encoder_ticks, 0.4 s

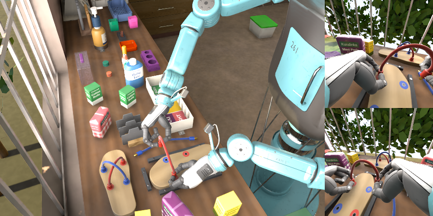R joints 85 9 -123 62 -118 -3 -91, 582 75 62, -18 68 -71, 97 25 0, 2, tips 18 33 107, 19 56 109, 6 45 62. L joints 13 15 -27 100 -24 -53 106, 555 170 30, 55 -43 -72, -64 -77 -3, 3, tips 21 -33 107, 18 -57 108, 7 -44 63. Torso joints 254. Base. Camera 642 561 707, -10 -71 -69, -99 14 0
3020,2148,654,2749,707,2014,1010,2,18,33,107,19,56,109,6,45,62,2200,2224,1739,3189,1780,1441,3251,3,21,-33,107,18,-57,108,7,-44,63,254,0,0,2048

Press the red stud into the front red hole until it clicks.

3023,2143,644,2744,710,2008,1016,0,19,51,96,23,38,95,6,45,62,2195,2215,1740,3155,1763,1469,3265,0,19,-52,95,22,-39,96,7,-44,63,254,0,0,2048
